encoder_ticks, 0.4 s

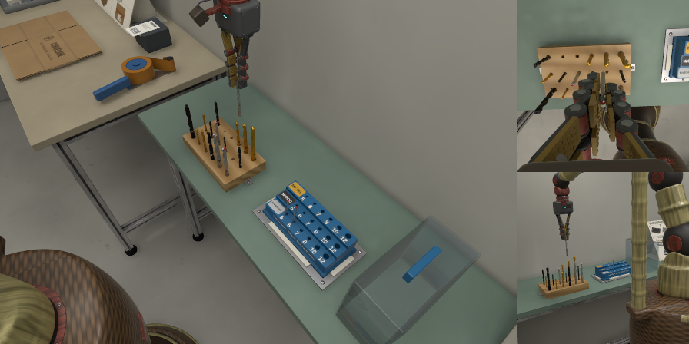R joints -31 19 18 79 0 64 17, 574 329 1135, 0 0 -100, 23 -97 0, 5. Torso joints 261. Camera 360 -275 1576, 25 59 -77, 92 -40 -1
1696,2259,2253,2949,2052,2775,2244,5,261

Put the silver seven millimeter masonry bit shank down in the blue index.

1800,2200,2267,3008,2048,2767,2143,0,261
